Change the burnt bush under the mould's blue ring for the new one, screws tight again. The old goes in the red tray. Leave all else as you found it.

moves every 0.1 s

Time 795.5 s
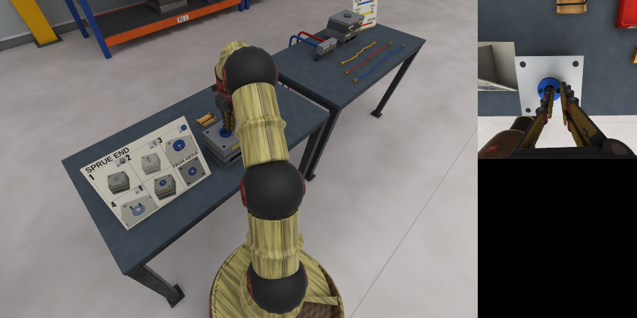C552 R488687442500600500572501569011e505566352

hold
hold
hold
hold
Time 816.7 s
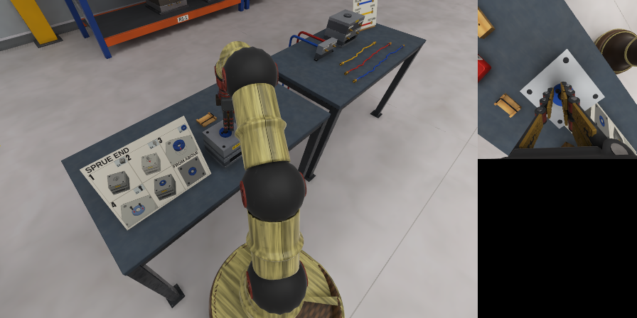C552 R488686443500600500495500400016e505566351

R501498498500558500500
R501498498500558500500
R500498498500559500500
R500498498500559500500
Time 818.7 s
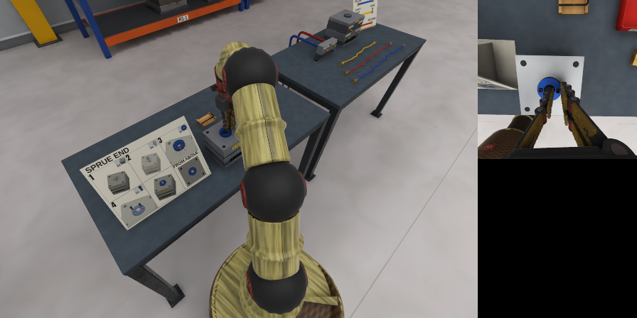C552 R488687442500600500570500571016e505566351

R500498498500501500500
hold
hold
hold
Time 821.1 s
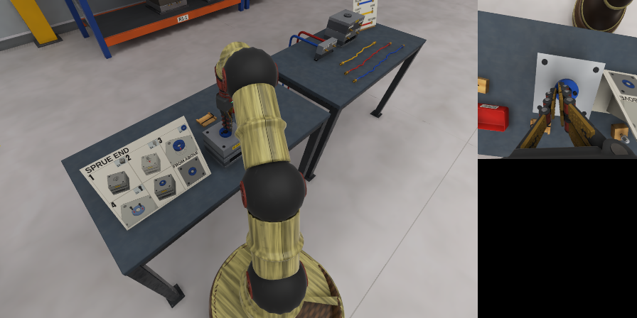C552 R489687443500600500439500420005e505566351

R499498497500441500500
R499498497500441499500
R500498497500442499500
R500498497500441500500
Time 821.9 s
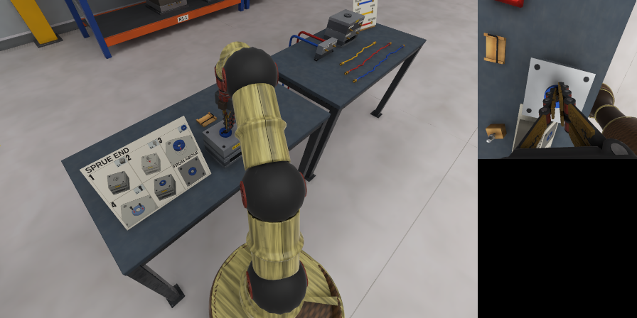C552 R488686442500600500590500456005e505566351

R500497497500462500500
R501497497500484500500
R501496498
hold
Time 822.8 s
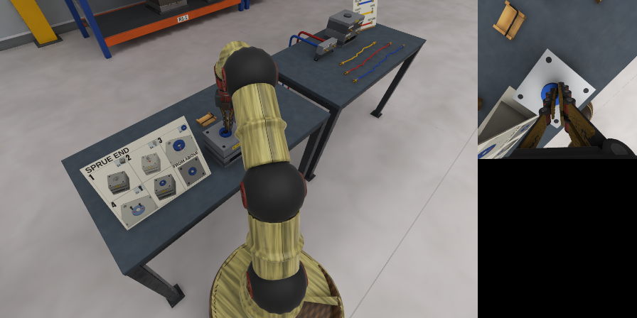C552 R488686442500600500599500489005e505566351

R500501498500500500510
hold
hold
hold
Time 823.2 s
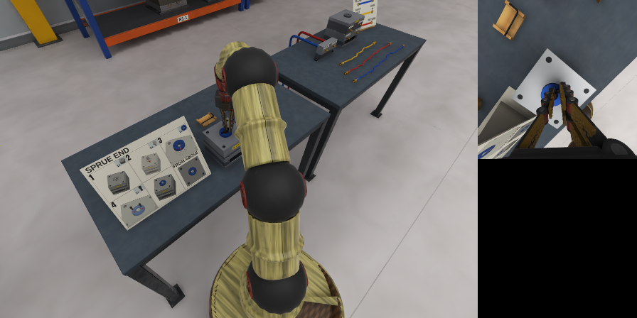C552 R488686442500600500599500489012e505566351

hold
hold
hold
R501494499500503500500
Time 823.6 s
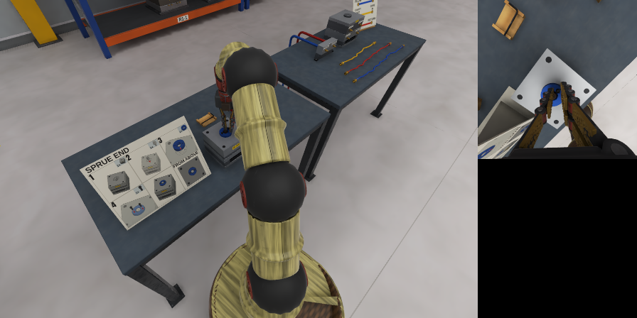C552 R488686442500600500599500488016e505566351

R501491499500508500500
R500491499500516500500
R500495498500523500500
R500497498500531500500
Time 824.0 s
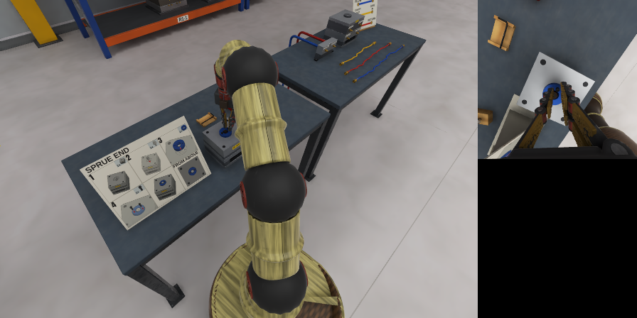C552 R488684442500600500593500464016e505565351

R500497498500538500500
R500496498500546500500
R499496498500551500500
R498497497501555501500
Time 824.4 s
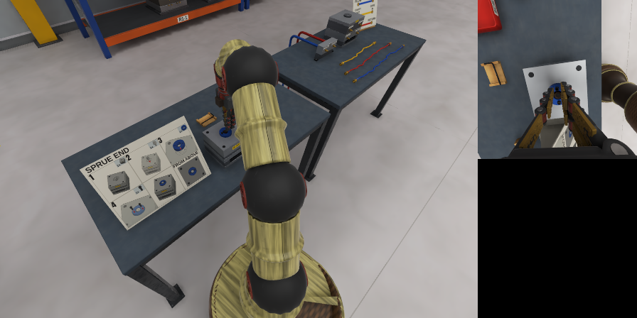C552 R488684442500600500551500414016e505565350

R497498496501558500500
R497498495500559500500
R497498496500559500500
R497498496500559501500
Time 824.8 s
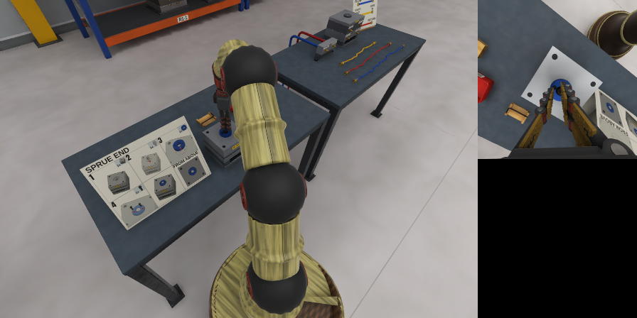C552 R487684441500600500481500402016e505564350

R497498495500559501500
R497498495500559500500
R497498495500559500500
R497498495500559500500
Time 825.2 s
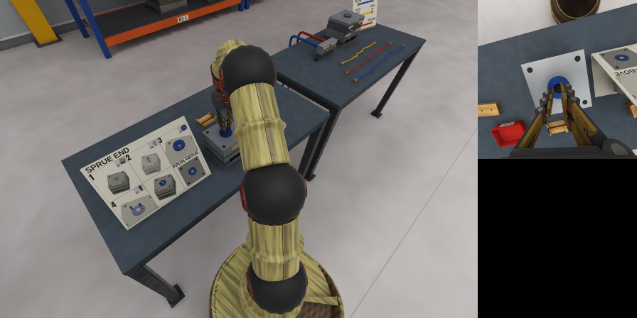C552 R485684440500600500409500458016e504564349

R497498495500558501500
R497498496500558501500
R497498496500559501500
R497498495500559500500
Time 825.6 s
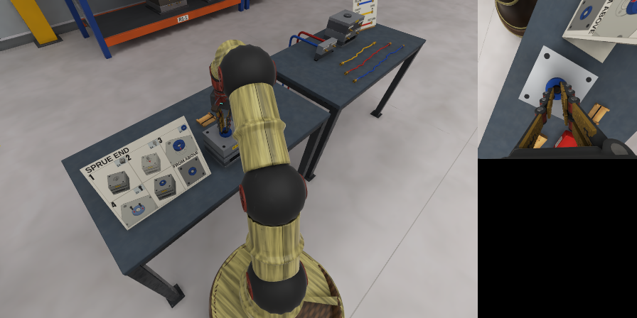C552 R484684438500600500408500539016e504563348

R497498495500559500500
R497497495500559500500
R497497496501558501500
R497498496501556501500
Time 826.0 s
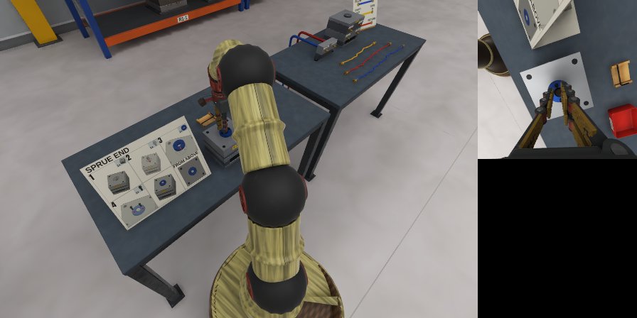C552 R483684437500600500457500590016e503563347

R497498496500553500500
R497498496500549500500
R498498497500544500500
R498498496500539501500
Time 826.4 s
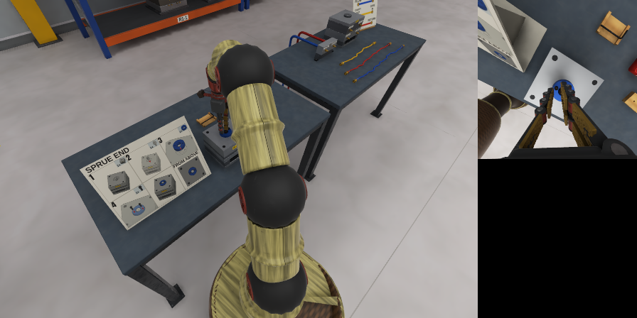C552 R482683436500600500532500595016e503562347

R499498496500535501500
R499498497500530500500
R499498497500525500500
R498499498500519500500
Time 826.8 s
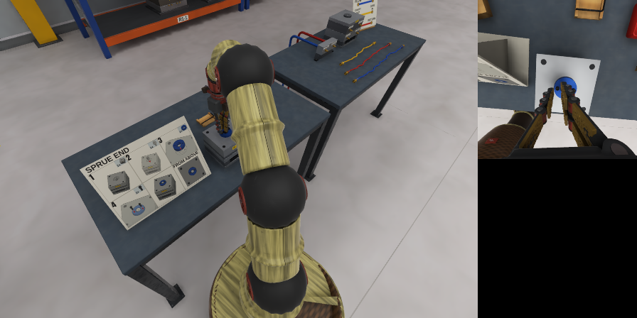C552 R481683436500600500565500576016e502562346

R499498498501514500500
R500498498501508500500
R500498498500503500500
hold
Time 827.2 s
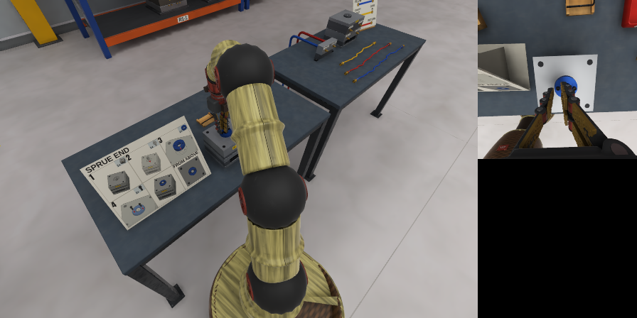C552 R481684435500600500574500567016e502562346

hold
hold
hold
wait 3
R500501498500501500500
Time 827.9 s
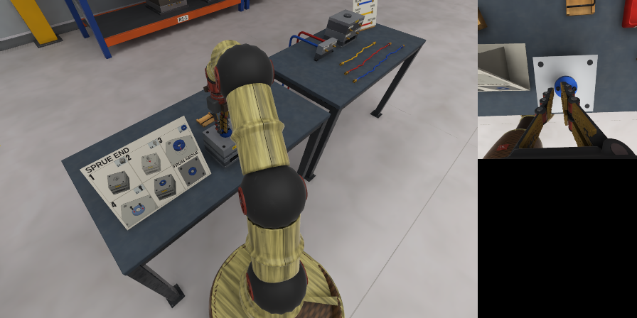C552 R481684436500600500574500567016e502562346

R500504498
R500506498500501500500
R500505499
R500503499
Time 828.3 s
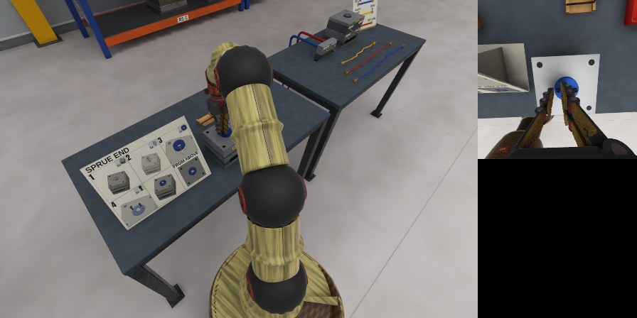C552 R481686436500600500575500566016e502563347

R500501498
R501500498
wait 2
R500499498500500500484
hold
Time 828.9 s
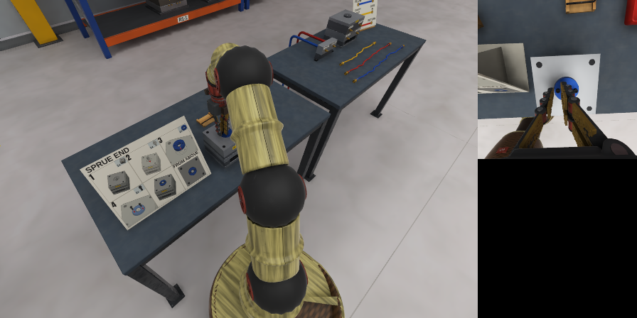C552 R481687436500600500575500566016e502564347

hold
hold
hold
hold
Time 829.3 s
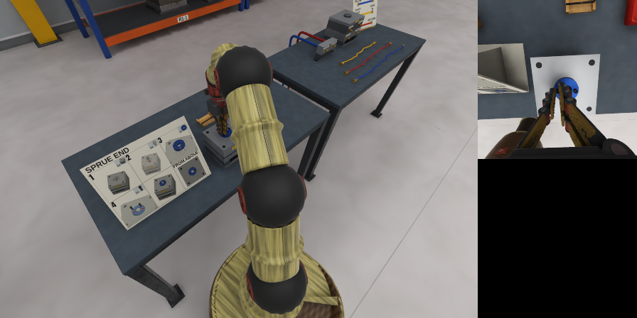C552 R481687435500600500575500566006e502564347

hold
hold
R501498498500493500500
R501498498500481500500
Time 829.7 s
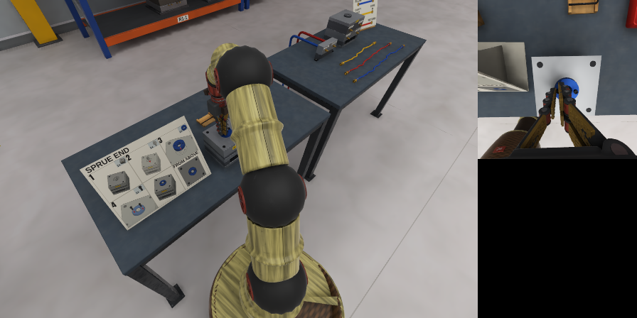C552 R481687435500600500573500568005e502564347

R501498498500466500500
R501498498500452499500
R501498498500444499500
R501498498500442500500
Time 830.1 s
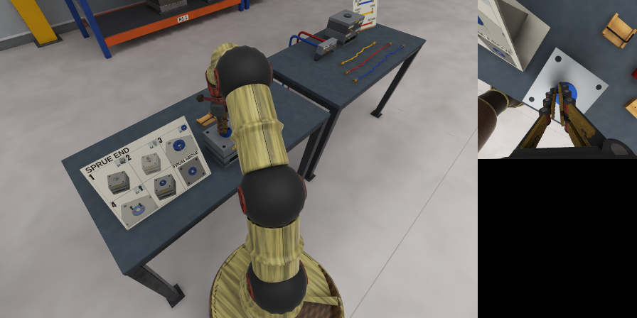C552 R481687435500600500520500598005e502563347

R501498498500442500500
R501498498500441500500
R501498498500441499500
R501498499500441499500
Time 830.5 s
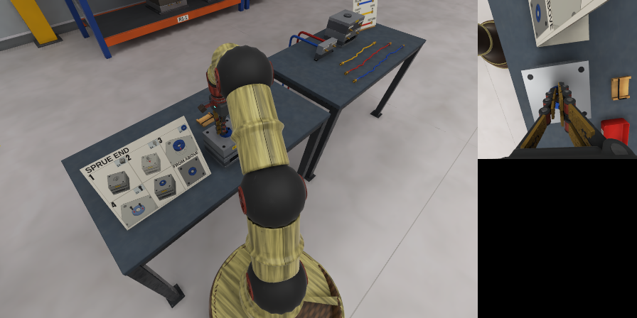C552 R481687435500600500433500575005e502563347

R500498499500441499500
R500498499500441499500
R500498499500441499500
R500498499500441500500
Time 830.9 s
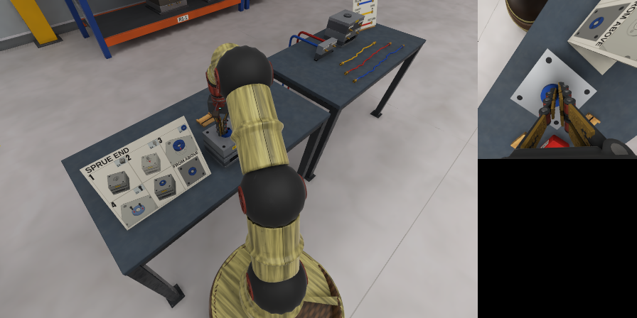C552 R481687436500600500400500500005e502564347

R500498498500442500500
R500498498500442499500
R499498498500441499500
R499498498500441499500
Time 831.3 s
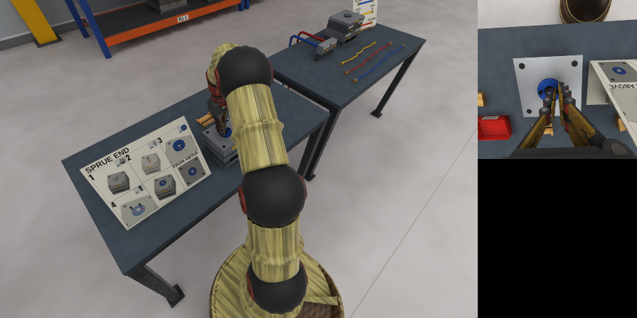C552 R481687436500600501432501426005e502563347

R499498498499441500500
R499498498499441499500
R499498497500441499500
R499498497500441500500
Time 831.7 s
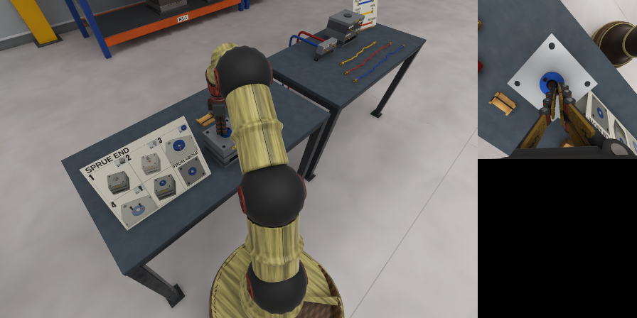C552 R481687436500600501509501400005e502564347

R500498497500441500500
R500498497500442500500
R500498497500442499500
R500498497500441499500
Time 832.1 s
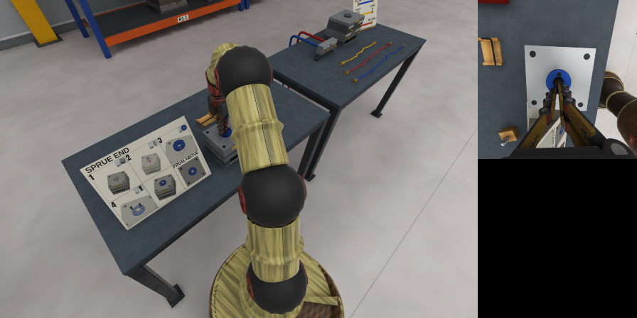C552 R481687436500600501580500440005e502564347

R500498497500453499500
R500498497500476500500
hold
hold
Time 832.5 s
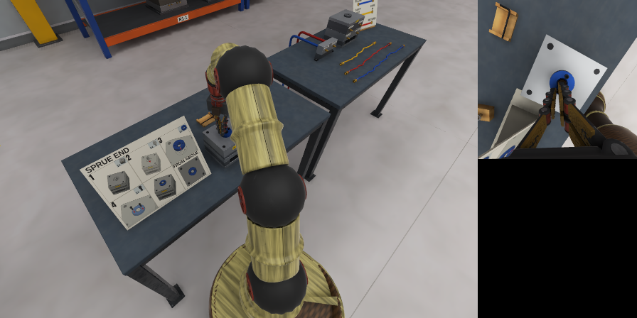C552 R481687436500600501595500468005e502563347

hold
R501498497500500500510
hold
hold
hold
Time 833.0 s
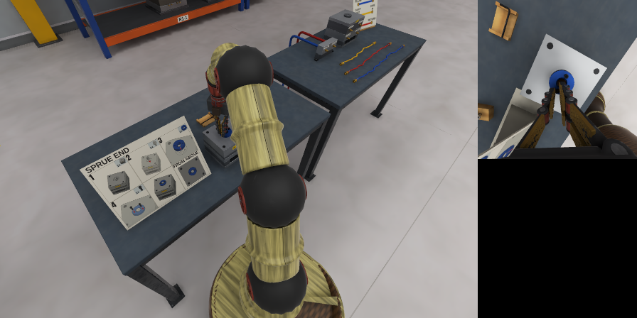C552 R481687435500600501595500468013e502563347

hold
hold
R500498500500513500500
R500497500500535500500
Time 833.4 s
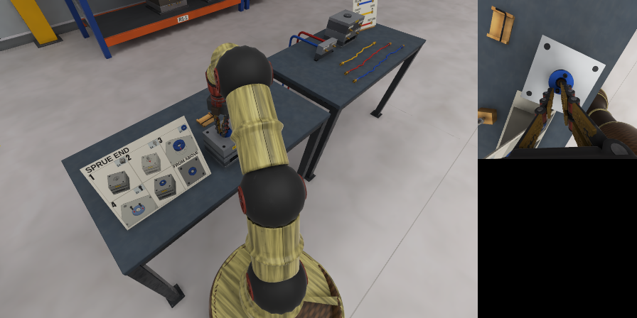C552 R481687436500600500590500457016e502563347

R500496499500552500500
R500496498500558500500
R501496498500559501500
R501497499500559501500
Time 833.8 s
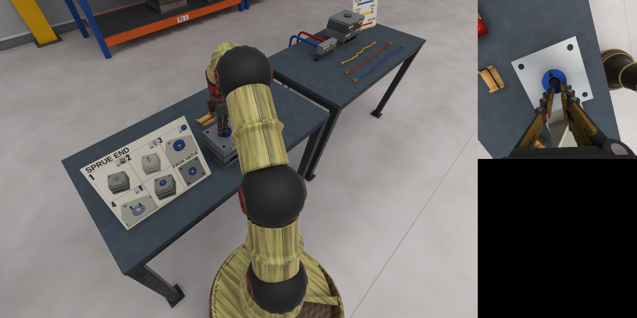C552 R481686436500600500540500408016e502563347

R501498499500559500500
R501499499500558500500
R500499498500558500500
R501498498500559500500
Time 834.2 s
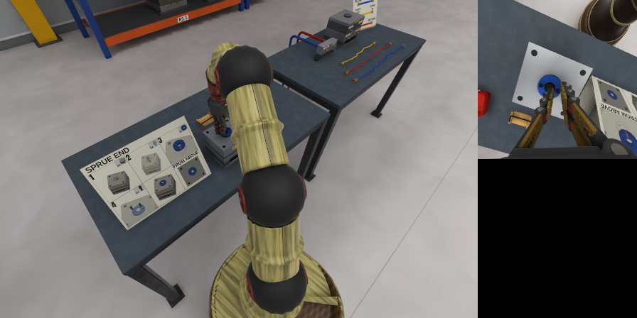C552 R481686436500600500450500413016e502563347

R501498498500559500500
R501498498501559501500
R500498498501559501500
R500498498500559500500
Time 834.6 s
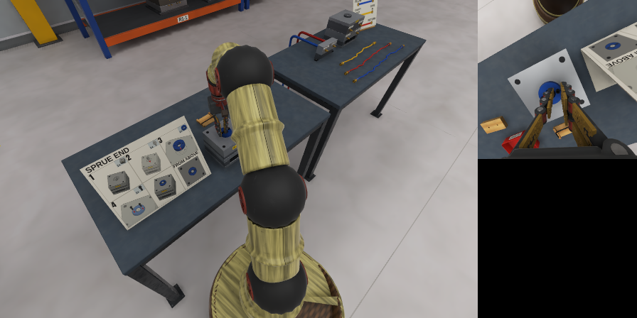C552 R481686436500600500402500479016e502563347

R500498498500558500500
R500498498500558500500
R500498498500559501500
R500498498500559501500
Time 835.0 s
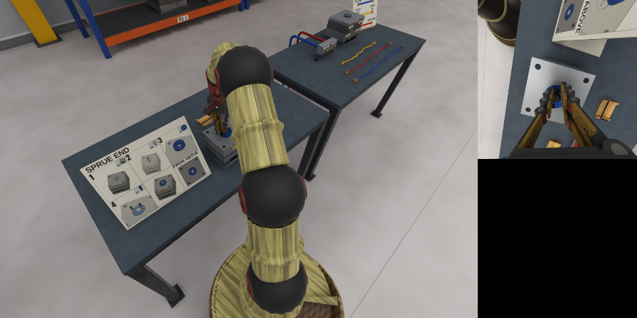C552 R481686436500600500419500558016e502563347

R500498498500559501500
R500498498500559500500
R500498498501559500500
R499498498501558500500
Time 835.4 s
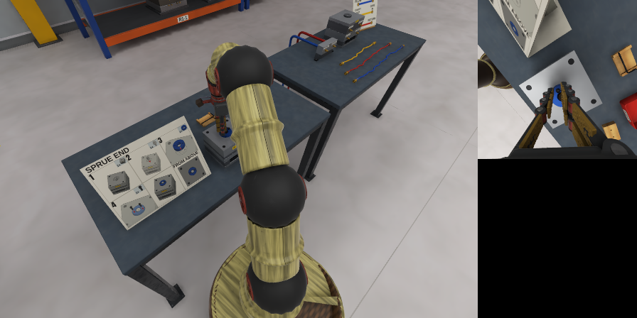C552 R481686435500600500489500599016e502563347

R499498498500558500500
R500499498500559501500
R500500499500553501500
R500500499500543500500
